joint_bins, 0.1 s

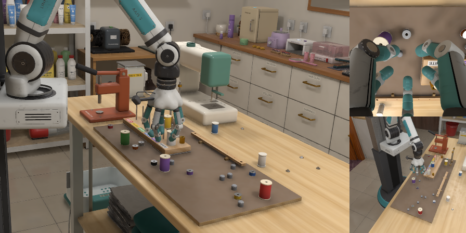R joints 14 15 127 0 39 -67, 457 -98 910, -1 0 -100, 60 80 0, 52, tips 0 -34 147, 32 -11 146, 20 28 147, -20 27 147, -33 -11 146. Torso joints 653. Camera 179 -1447 1410, 21 93 -31, 98 -21 5

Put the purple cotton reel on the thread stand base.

136 133 125 128 126 120 84 128 128 128 128 128 128 128 128 128 128 128 128 128 128 128 128
